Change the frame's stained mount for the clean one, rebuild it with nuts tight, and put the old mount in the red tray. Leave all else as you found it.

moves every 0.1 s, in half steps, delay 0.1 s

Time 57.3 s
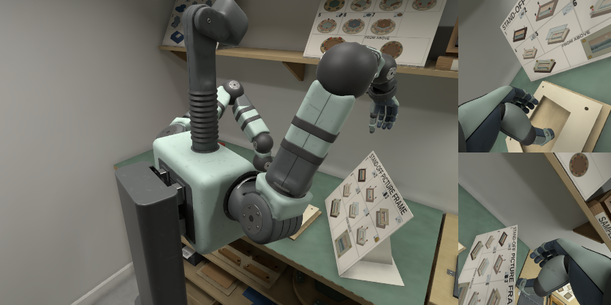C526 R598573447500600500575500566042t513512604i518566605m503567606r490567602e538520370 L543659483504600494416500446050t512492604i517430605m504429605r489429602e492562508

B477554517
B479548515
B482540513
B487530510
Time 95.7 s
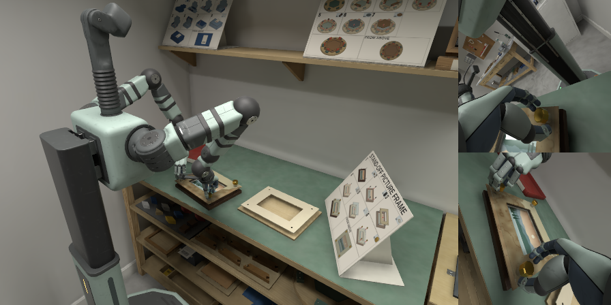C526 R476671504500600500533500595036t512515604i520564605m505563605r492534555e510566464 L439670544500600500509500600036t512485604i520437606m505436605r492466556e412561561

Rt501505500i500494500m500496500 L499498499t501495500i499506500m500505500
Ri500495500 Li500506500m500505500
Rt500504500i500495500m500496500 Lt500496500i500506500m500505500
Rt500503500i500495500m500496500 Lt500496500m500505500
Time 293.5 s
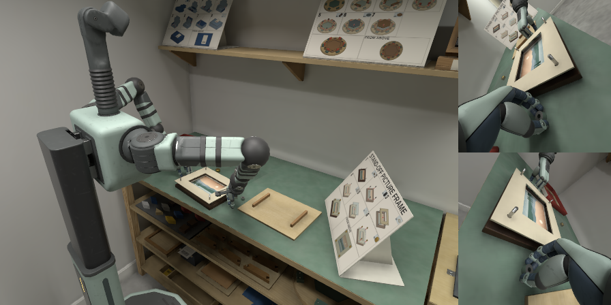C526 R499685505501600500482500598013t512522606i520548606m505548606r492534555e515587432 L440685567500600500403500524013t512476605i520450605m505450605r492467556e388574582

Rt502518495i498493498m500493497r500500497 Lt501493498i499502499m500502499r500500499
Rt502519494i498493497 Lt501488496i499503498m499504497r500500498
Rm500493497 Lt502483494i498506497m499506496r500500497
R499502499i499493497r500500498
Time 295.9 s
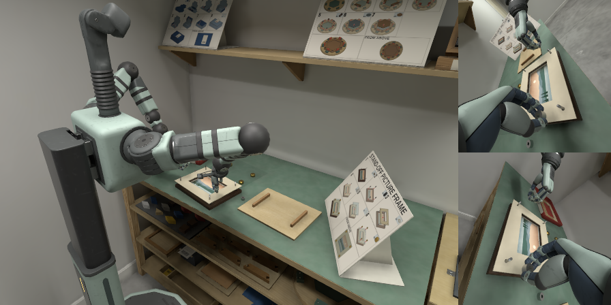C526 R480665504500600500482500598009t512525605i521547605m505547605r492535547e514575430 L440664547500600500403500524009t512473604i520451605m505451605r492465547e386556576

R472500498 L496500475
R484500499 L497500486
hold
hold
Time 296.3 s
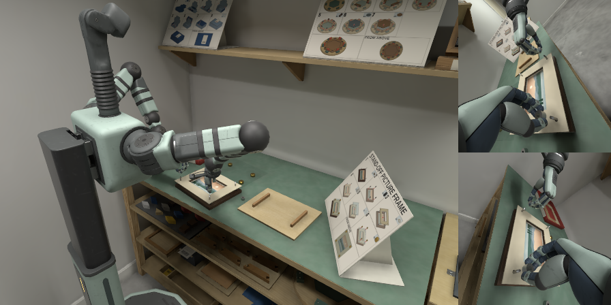C526 R476665504500600500482500598009t512525605i520547605m504547605r492536546e514575432 L439664544500600500403500524009t512473604i520451605m505451605r492465547e388556575

hold
L499500499
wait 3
R497506500 L497508497
R497514503 L496516496
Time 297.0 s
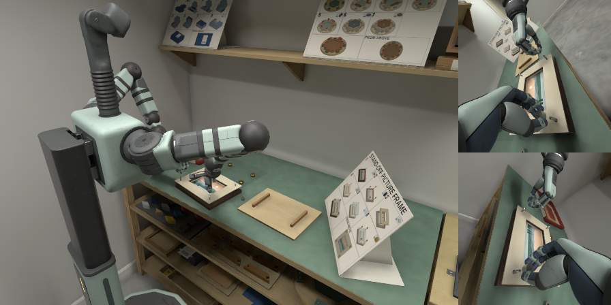C526 R476666504500600500482500598009t512525605i520547605m504547605r492536546e514576432 L439665544500600500403500524009t512473604i520451605m505451605r492465547e388557576

R497518503 L496518496
R497516500 L497516497
R497512497 L499512499t499488496r500499500
R499508499 L499508499
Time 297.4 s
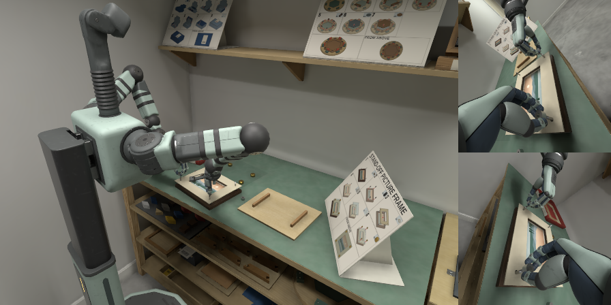C526 R476669504500600500482500598009t512525605i520547605m504547605r492536546e514578434 L439668543500600500403500524009t512473604i520451605m505451605r492465547e389560577

R499506499 L499506499
R499506499 L499506499
R499504499 L499504499
R499502499 L499502499
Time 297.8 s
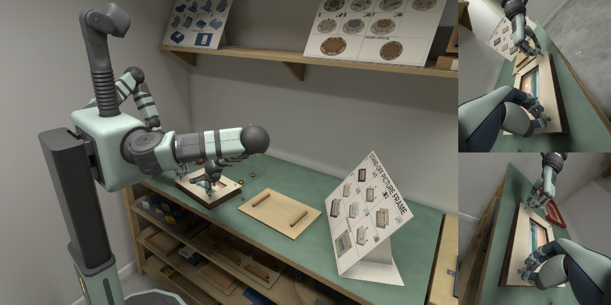C526 R476671504500600500482500598009t512525605i520547605m504547605r492536546e514579434 L439670543500600500403500524009t511473604i520452605m505451605r492464547e390562577

Lt502487496
R499500499i498492497
hold
hold
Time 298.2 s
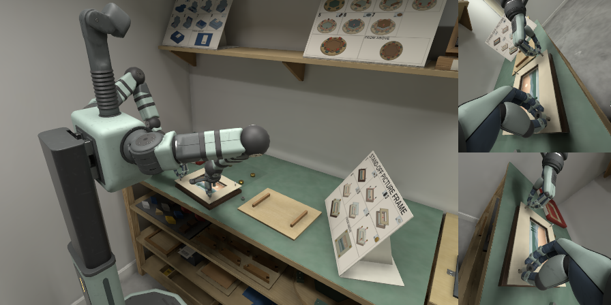C526 R476671504500600500482500598009t512525605i520547605m504547605r492536546e515580434 L439670543500600500403500524009t511473604i520452605m505451605r492464547e390562577

R499504499 L499504499
R499508499 L499510499
R499510499 L499512499
R499510499 L497510497
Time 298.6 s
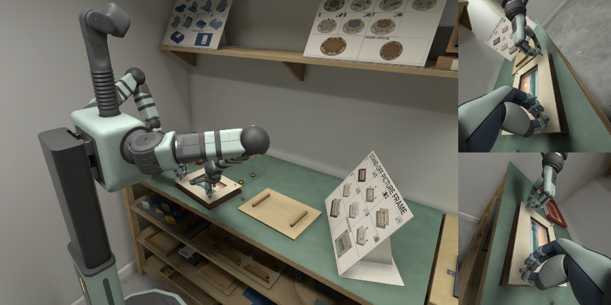C526 R476672504500600500482500598009t512525605i520546605m504547605r492536546e515581435 L439672543500600500403500524009t511473604i520452605m505451605r492464547e391564578

R499512499 L499512499
R497514500 L497512500
R497512500 L497512500
R499508499 L499508499501500499500
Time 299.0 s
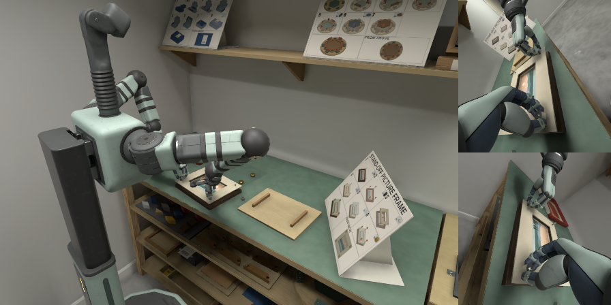C526 R476675505500600500482500598009t512525605i520546605m504547605r492536546e515583436 L439674543500600500403500524009t511473604i520452605m505451605r492464547e392566578

L499504499t502488496i498507497
R499500499
hold
hold
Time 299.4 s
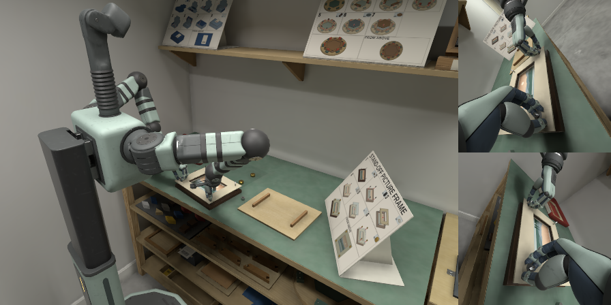C526 R476676504500600500482500598009t512525605i520546605m504547605r492536546e515583436 L439675543500600500403500524010t511473604i519452605m505451605r492464547e392567578

Rt501508498i499496498m500496498 Lt501493499i500504499m500504499
Rt500499500i500499500m500499500 Lt499500500i501500500m500500501
Ri500501500m500501500 Lt500501500i500499500m500499500
hold
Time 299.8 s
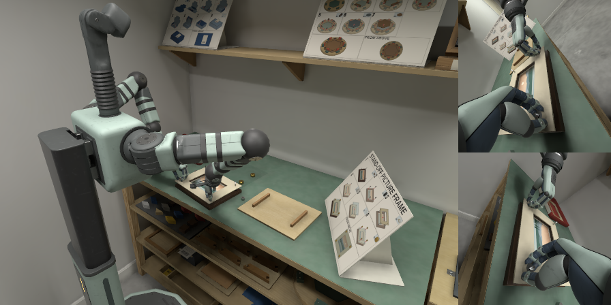C526 R476676505500600500482500598011t512524605i521547605m504548605r492536546e515583436 L439675543500600500403500524011t511475605i520451605m505450606r492464547e392567578

Rt500499500i500501500m500501500 Lt500500499i499499499m500499499
Ri500501500m500501500 Lt500501500i499499500m500499500
Rt500495500i500505500m500505500 Lt500505500i500494500m500494500
Rt501491499i500512499m500512499r500499504 Lt501508500i500488500m500489500r500501504
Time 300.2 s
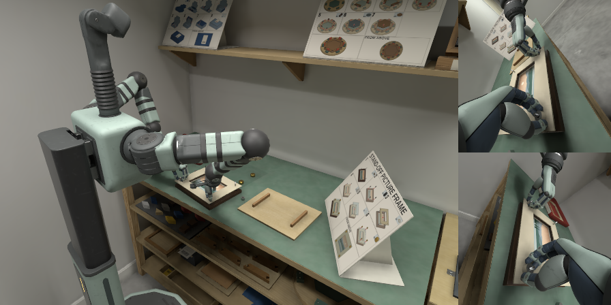C526 R476676504500600500482500598013t511523605i521549605m504549605r492536546e515583436 L439675543500600500403500524015t511476604i519449605m505448605r492464547e392567578

Rt501488500i499513500m500513500r500499505 Lr500503505
Rt501489499i499509500m501508500r500500505 Lt501504500i500494500m501494500r500502506
Ri499503500r500499505 Lr500501504
Rt501499500 Lm501500500r500500503
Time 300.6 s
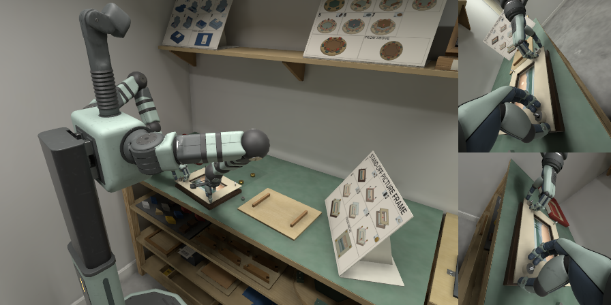C526 R476676504500600500482500598037t512512604i520562605m505562605r492535552e515583436 L439675543500600500403500524032t512483604i519438605m505438605r492466553e392567578

Rt500504501r500499503 Lr500500502
Rt500506501 Li501500500
Lr500500501
Rt500503500
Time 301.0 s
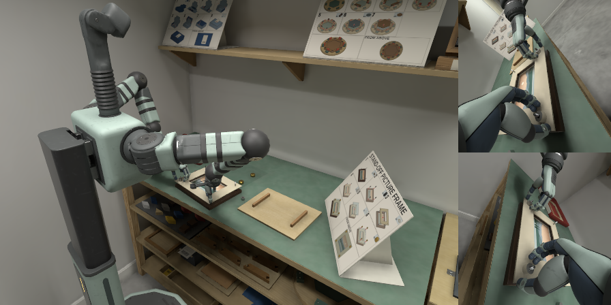C526 R476676504500600500482500598035t512514605i520561605m505562605r492534555e515583436 L439675543500600500403500524033t512483604i520438605m506438605r492466555e392567578

Rt500505499i500499500m500498500
R497498500t501509499i500497500m500496499r500500498
R499484501500504500500t501507499i500498500m500497499 L497486500500498500500
R501462501500508500500r500500498 L499462501500494500500
R517452505500516500500t500498500i500502500m500503501r500499502e497472486 L503450517500484500500
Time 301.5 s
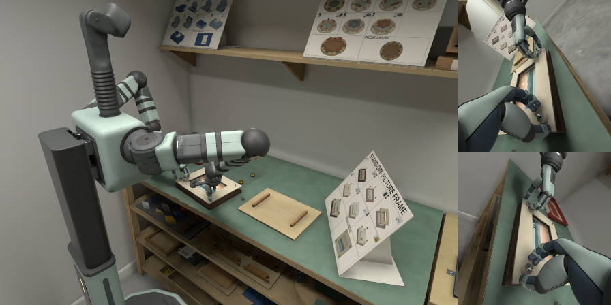C526 R477672505500600500485500599025t513521604i520559605m505559604r492534553e515580435 L439671544500600500402500522033t512483604i520438605m506438605r492466555e391563578

R544458511500528500500 L515454542500472500500
R570474519500534500500r500500502 L529468569500464500500
R587488527500536500500 L536484587500462500500
R590496530500536500500 L539496592500464500500
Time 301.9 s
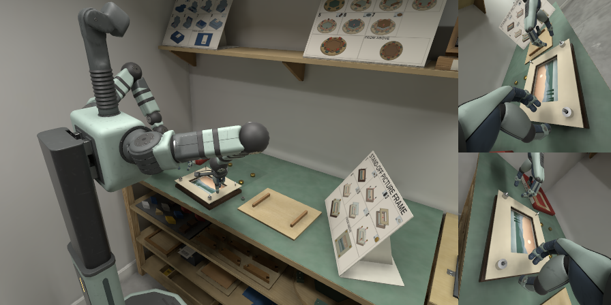C526 R490666509500600500508500600031t513518604i520561605m505562605r492534556e514576433 L445664557500600500400500498033t512483604i520438605m506438605r492466555e389556575

R587498530500534500500 L536500590500464500500e506506500
R579502525500532500500 L531502581501464499500
R567506519501534499500 L526506569501464499500
R550516514501530499500 L520518549501468499500
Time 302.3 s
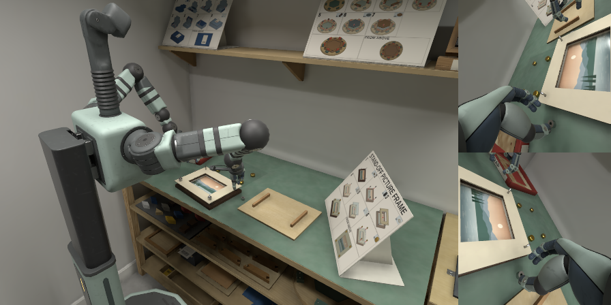C526 R508667515500600500533500594031t513518604i520561605m505562605r492534556e514575436 L452665575500600500404500472033t512483604i520438605m506438605r492466555e391557575

R530528509500522500500 L512532528501478499500
R514532505500514500500 L505538513501486501500
R504528501501510499500 L499532504501490501500
R499518499 L497518497501494499500
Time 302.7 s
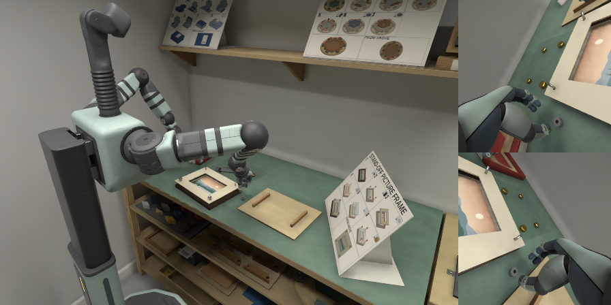C526 R513674516500600500545500589031t513518604i520561605m505562605r492534556e514579440 L454673579500600500409500459033t512483604i520438605m506438605r492466555e396563576

R497506497500502500500
L497500497
L499498499500500500500
hold
